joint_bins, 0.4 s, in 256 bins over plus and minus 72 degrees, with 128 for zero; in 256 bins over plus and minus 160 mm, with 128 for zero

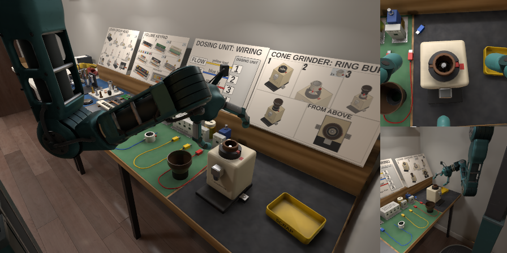R joints 50 -7 127 68 -100 83, 405 -122 1066, 61 0 -79, -39 -87 -31, 109, tips 0 -63 153, 55 32 153, -55 31 152. Torso joints 835. Base. Camera 6 -449 1355, 58 65 -49, 75 -67 -1

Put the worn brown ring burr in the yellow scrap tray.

129 128 129 129 127 128 189 128 128 128 128 128 128 128 128 128 128 163 128 128
